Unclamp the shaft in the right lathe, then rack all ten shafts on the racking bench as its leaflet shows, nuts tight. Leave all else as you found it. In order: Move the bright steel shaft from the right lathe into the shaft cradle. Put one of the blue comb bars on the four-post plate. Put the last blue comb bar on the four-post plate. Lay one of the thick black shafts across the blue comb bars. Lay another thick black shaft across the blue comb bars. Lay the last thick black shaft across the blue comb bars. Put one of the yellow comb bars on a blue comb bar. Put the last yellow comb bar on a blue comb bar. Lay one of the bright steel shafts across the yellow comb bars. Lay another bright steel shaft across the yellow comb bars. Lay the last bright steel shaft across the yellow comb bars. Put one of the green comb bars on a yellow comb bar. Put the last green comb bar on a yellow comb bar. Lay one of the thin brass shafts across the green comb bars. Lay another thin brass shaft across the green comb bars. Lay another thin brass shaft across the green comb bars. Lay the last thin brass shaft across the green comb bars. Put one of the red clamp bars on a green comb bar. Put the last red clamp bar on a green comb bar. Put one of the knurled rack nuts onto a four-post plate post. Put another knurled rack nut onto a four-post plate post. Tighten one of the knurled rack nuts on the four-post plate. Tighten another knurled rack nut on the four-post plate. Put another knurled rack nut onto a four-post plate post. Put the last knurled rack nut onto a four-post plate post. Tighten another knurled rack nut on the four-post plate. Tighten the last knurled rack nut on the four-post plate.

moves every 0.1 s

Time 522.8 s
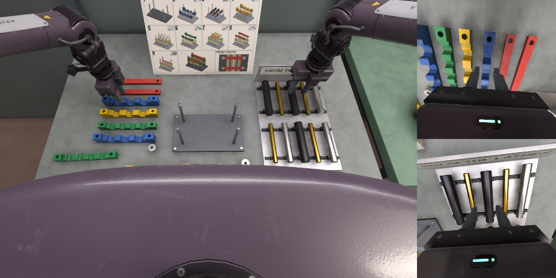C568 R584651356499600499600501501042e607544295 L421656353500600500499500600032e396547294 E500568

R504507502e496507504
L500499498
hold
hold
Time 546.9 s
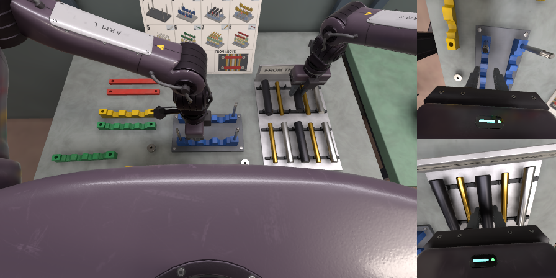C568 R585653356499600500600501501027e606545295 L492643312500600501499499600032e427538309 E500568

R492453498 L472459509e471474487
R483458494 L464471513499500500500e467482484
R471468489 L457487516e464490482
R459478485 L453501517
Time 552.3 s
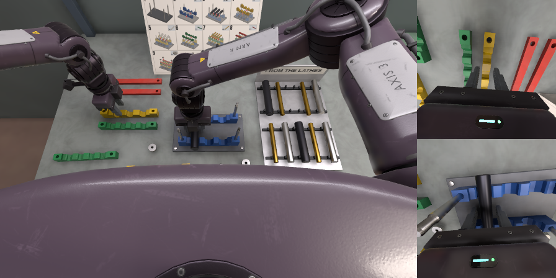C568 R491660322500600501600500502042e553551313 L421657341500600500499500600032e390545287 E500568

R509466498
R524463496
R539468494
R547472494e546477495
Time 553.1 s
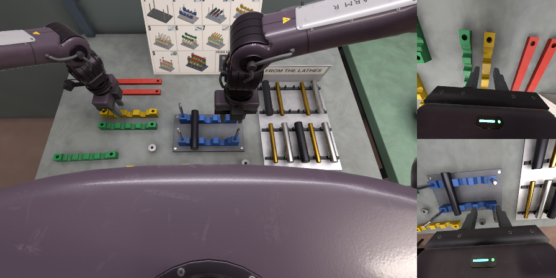C568 R523634318500600502600500501042e586533307 L421657341500600500499500600032e390545287 E500568

R549481493e546488475
R550495493499501500500e543496474
R552508493e540504473
R551517494e536510473
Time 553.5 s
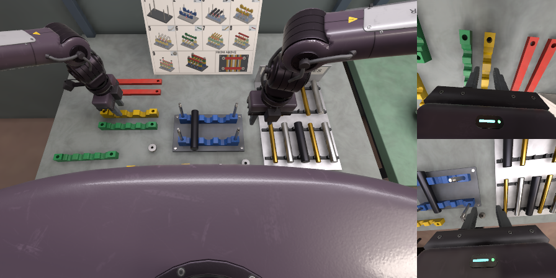C568 R545634316499600501600501501042e605531295 L421657341500600500499500600032e390545287 E500568

R549521494
R549521493e534521468
R548521493e532527465
R549522493e528524463
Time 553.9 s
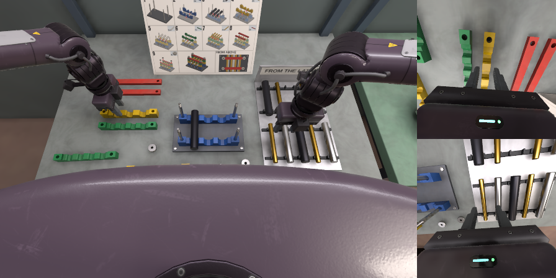C568 R566644313500600500600500501042e621540280 L421657341500600500499500600032e390545287 E500568

R549522493e523520463
R548521493500500500500e518515466
R543520493e513510472
R526512496e506504485
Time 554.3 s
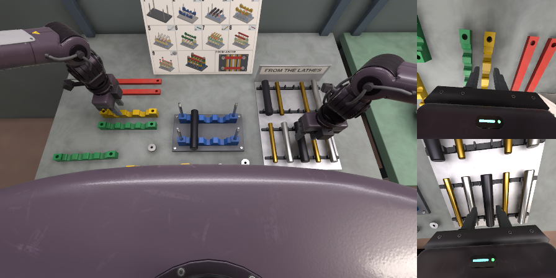C568 R585652311499600500600501501042e629546264 L421657341500600500499500600032e389545287 E500568

Re502501498
hold
R499499500
R499501500
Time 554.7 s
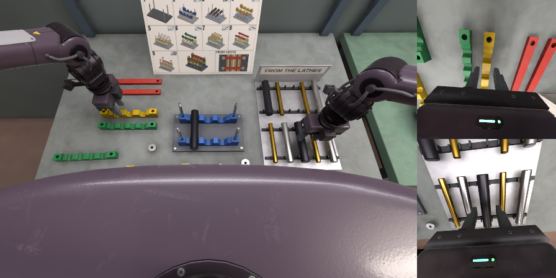C568 R586653311499600500600501501042e630547263 L421657341500600500499500600032e390545287 E500568

R499508499
R499515499
R500518499e496511507
R500517499
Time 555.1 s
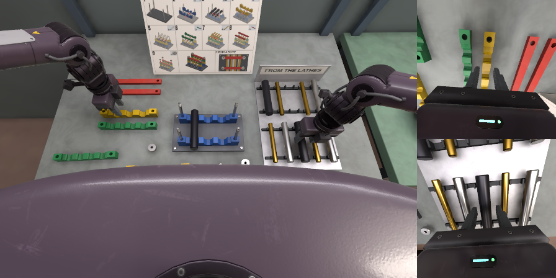C568 R586659311500600500600500501042e629549265 L421657341500600500499500600032e390545287 E500568

R500513498
R500508500
R499504499
hold
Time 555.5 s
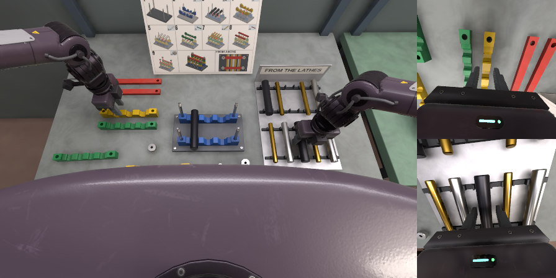C568 R585663311500600500600500501042e628550267 L421656341500600500499500600032e390545287 E500568

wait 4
R499499499
hold
hold
hold
R500499499500500500460
R500499499500500500460
R500500499500500500460
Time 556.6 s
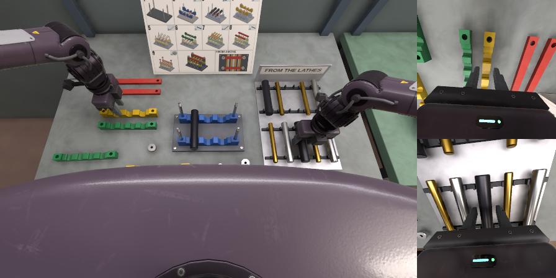C568 R585663311499600500600501501039e628550267 L421656341500600500499500600032e390545287 E500568

hold
R500499499500500500469
hold
R501498499
R501495499
R500485499
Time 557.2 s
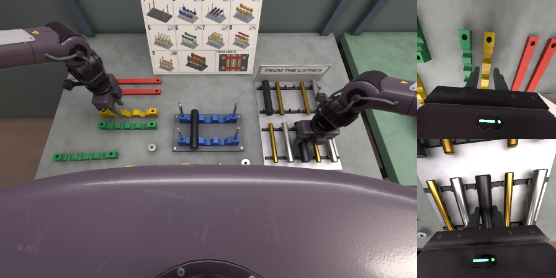C568 R585662311499600500600501501027e628550266 L421656341500600500499500600032e390545287 E500568

R498470500
R485463501
R467465503
R454469506
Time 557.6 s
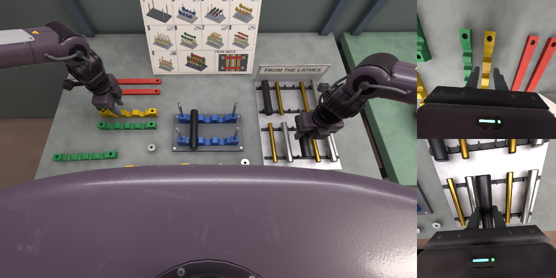C568 R578650312499600500600501500027e628548267 L420656341500600500499500600032e389545287 E500568

R450471507e480491540
R450472507e475489541
R451473506e473489539
R452473504e469485538
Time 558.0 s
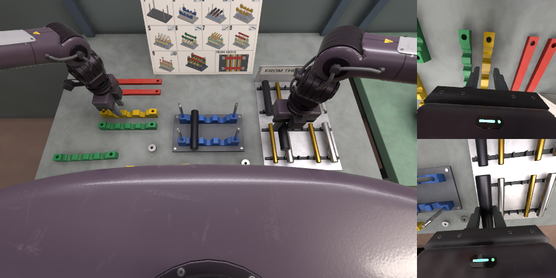C568 R557639314500600500600500500027e619544283 L421657340500600499499501600032e390545287 E500568

R452472504e464477537
R451474505e459472535
R450478506e456471531
R450484506e451478528
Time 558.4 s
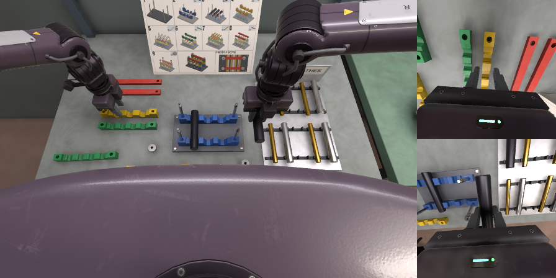C568 R536629317500600500600500501027e602533298 L421657341500600500499500600032e390545287 E500568

R449491506e449490526
R451502506e452501523
R457516504e455510519
R464528504
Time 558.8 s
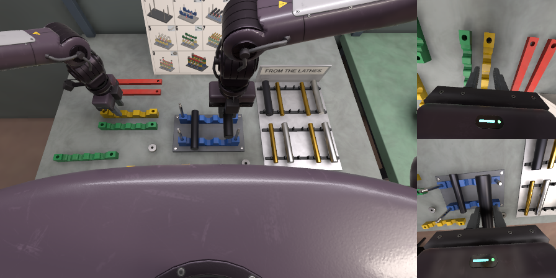C568 R515631320500600500600500501027e581532308 L421657340500600500499500600032e390545287 E500568

R471537503
R477542502
R484544501e477535506
R491532501501499500500
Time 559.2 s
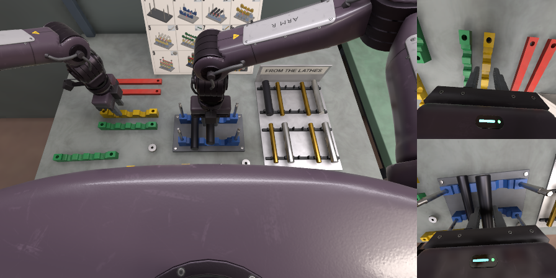C568 R503650321500600500600500501027e568545312 L421657340500600500499500600032e390545287 E500568

R498514499
hold
hold
hold
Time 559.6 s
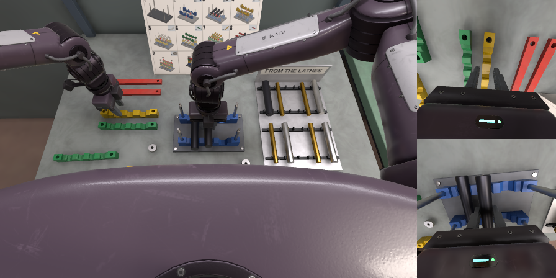C568 R502654321500600500600500501027e566548312 L421657340500600500499500600032e390545287 E500568

hold
hold
R502497499
R502497499
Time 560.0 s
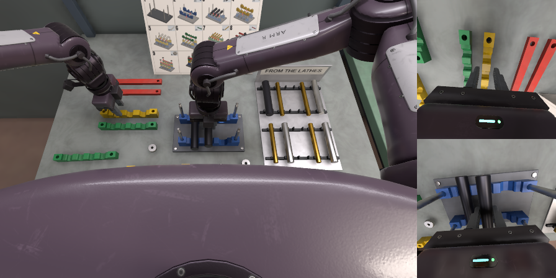C568 R503654321500600500600500501027e567548312 L421657340500600500499500600032e390545287 E500568

hold
hold
R501503499501501500500
R501508499
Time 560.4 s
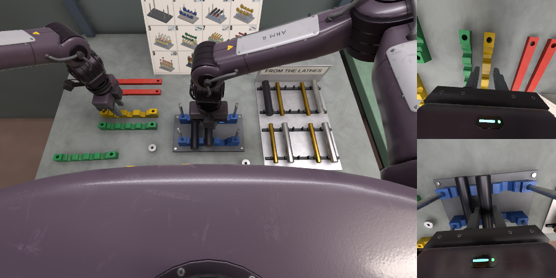C568 R503655322500600501600500501027e567548313 L421657340500600500499500600032e390545287 E500568

R501511499
R501511500
R502508499
R501505498
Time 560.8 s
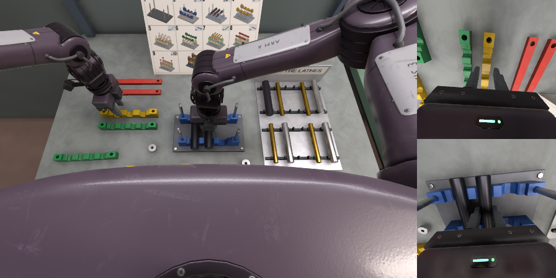C568 R503660322500600501600500501027e565552312 L421657340500600500499500600032e390545287 E500568

R501501499
hold
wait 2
R501499499500500500515
hold
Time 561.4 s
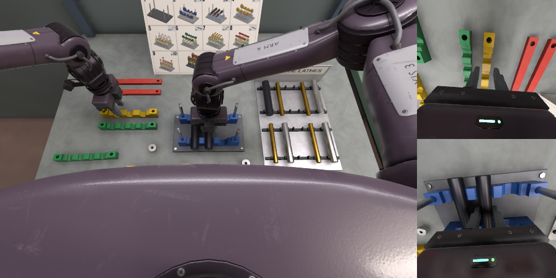C568 R503662322500600501600500501027e565553312 L421657340500600500499500600032e390545287 E500568

hold
R501499499501500500500
hold
hold
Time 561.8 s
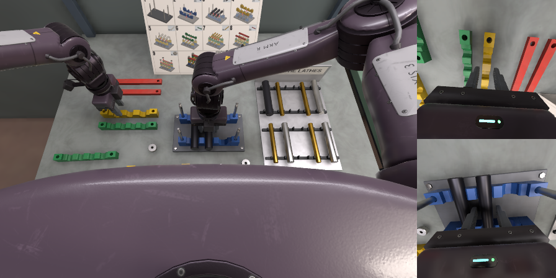C568 R503661322500600501600500501042e565552313 L421657341500600500499500600032e390545287 E500568

R502489499
R504471501
R510457505
R519453508
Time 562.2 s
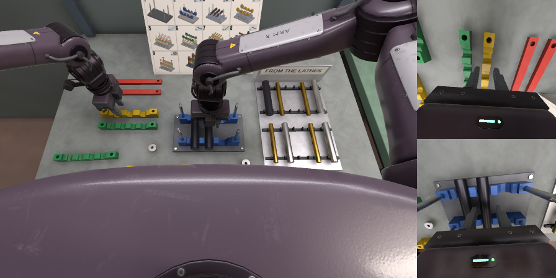C568 R505651323500600502600500501042e569546312 L421657340500600500499500600032e390545287 E500568

R524453512e525469494
R526454514e523471492
R531465517e526478490
R539483522499500500500e528488489
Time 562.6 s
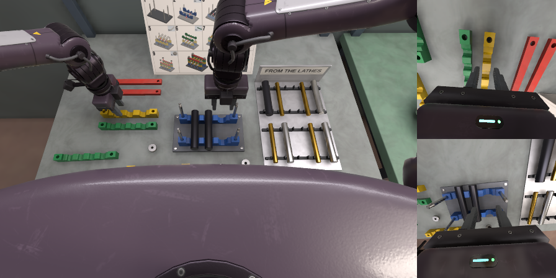C568 R516632330500600502600500501042e581534309 L421657341500600500499500600032e390545287 E500568

R546498526
R547506527
R545514525
R542522523
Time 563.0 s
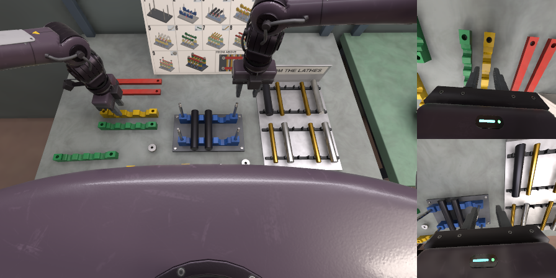C568 R535634342500600501600500501042e592534304 L421657341500600500499500600032e390545287 E500568

R540527523500500500500
R540529523
R540529522
R539529521
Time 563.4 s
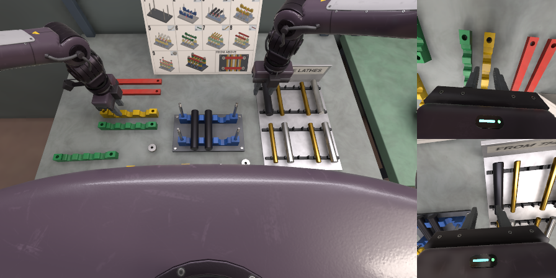C568 R553647352500600500600500501042e596540303 L421657340500600500499500600032e390545287 E500568

R529522516
R514510507e495504503
hold
hold
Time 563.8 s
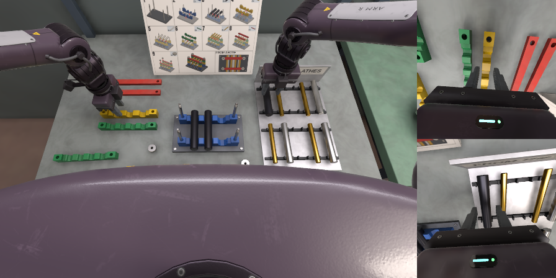C568 R560653357500600500600500501042e596544303 L421657340500600500499500600032e390545287 E500568

hold
hold
R500508499
R500517499
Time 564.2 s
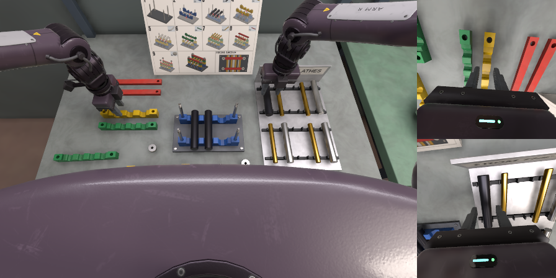C568 R560655357500600500600500501042e595544304 L421657340500600500499500600032e390545287 E500568

R500521498
R500519498
R500514499
R501508499
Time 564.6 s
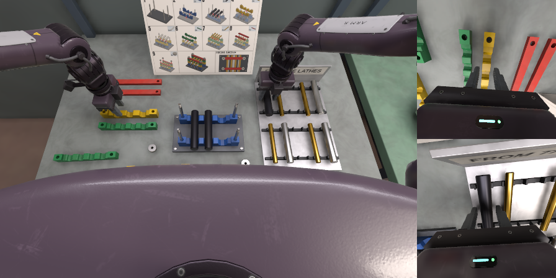C568 R560663357500600500600500501042e593549305 L421657340500600500499500600032e390545287 E500568

R501504498
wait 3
R501499499500500500460
R501499499500500500460
R500499499500500500460
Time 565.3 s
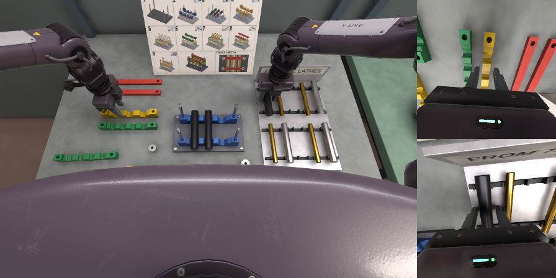C568 R560664357500600500600500501042e593550305 L421657340500600500499500600032e390545287 E500568

hold
R500499499500500500463
hold
R501497499
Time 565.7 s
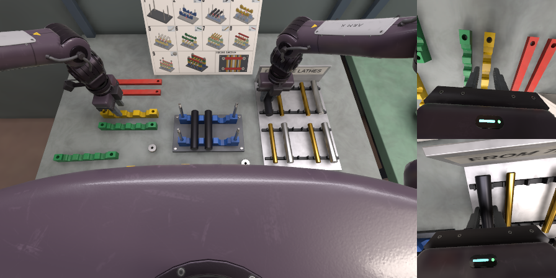C568 R560664357500600500600500501027e593550305 L421657340500600500499500600032e390545287 E500568

R501495499
R501485499
R501469499
R500458498
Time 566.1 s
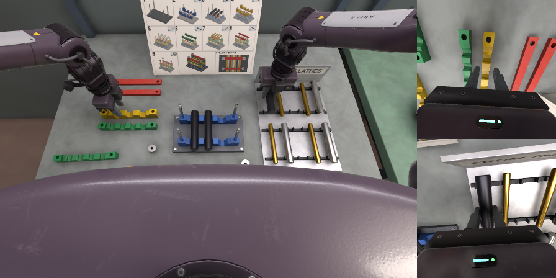C568 R560656356500600500600500501027e595547303 L421657340500600500499500600032e390545286 E500568

R499451498
R494453495
R486457489e500478497
R475465480e498482498
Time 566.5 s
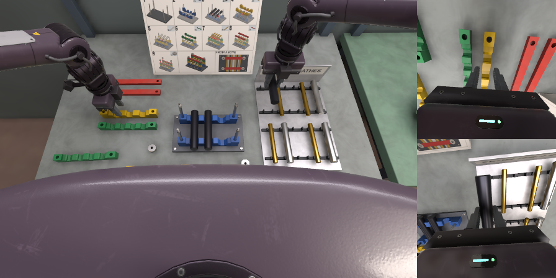C568 R556637353500600500600500501027e598536301 L421657340500600500499500600032e389545286 E500568

R465473472e494487501
R460480467
R459481466
R459484466
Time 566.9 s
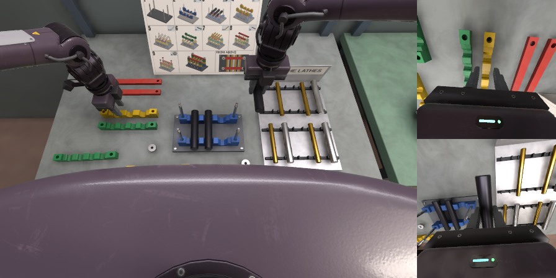C568 R539629340500600501600500501027e597531301 L421657340500600500499500600032e390545287 E500568

R457490467
R457496466
R457498466e471502513
R464505470e472505512
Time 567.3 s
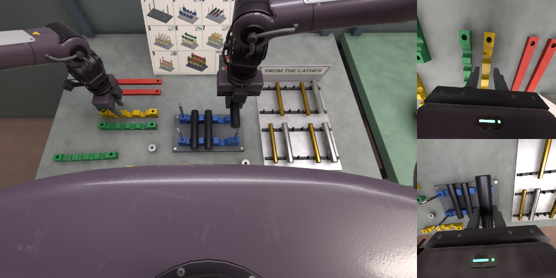C568 R520628326500600500600500501027e587531306 L421657340500600500499500600032e390545287 E500568

R477519480e478512510
R490532489e485519508
R498538496e490523506
R501539499e490523505
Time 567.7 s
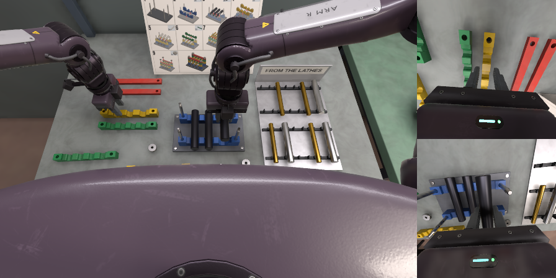C568 R515643322500600500600500501027e580538309 L421656341500600500499500600032e390545287 E500568

R502539499e491523504
R501529498e494519503
R501513498e497509501
hold
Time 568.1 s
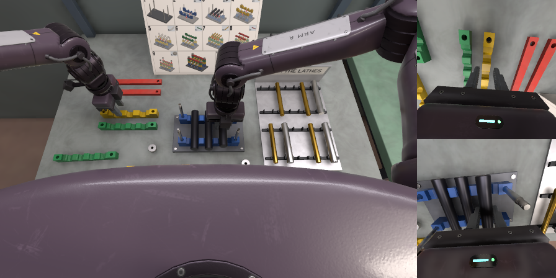C568 R515655322500600500600500501027e577546310 L421657340500600500499500600032e390545287 E500568

R502497499
hold
hold
R501503499501500500500 L502508499
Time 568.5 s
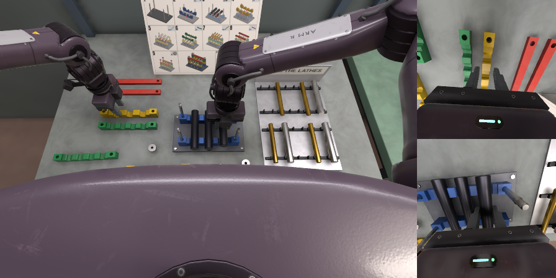C568 R515655322500600500600500501027e578546311 L421657341500600500499500600032e390545287 E500568

R501508499 L502516499
R501510499 L501519498
R501510500 L501517498
R501508499 L501513499
